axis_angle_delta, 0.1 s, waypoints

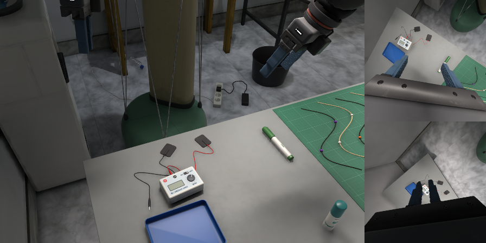R 795 181 345, 24 3 -97, -93 -28 -24, 17. L 678 592 310, 7 -43 -90, -87 41 -26, 85. Camera 1310 597 711, -68 -25 -69, -34 94 0

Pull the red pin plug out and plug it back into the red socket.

right position: 0.9 4.9 1.3; rotation: -0.10 -0.11 0.99 30.4
left position: 3.6 -3.4 2.4; rotation: -0.37 0.13 0.92 20.1
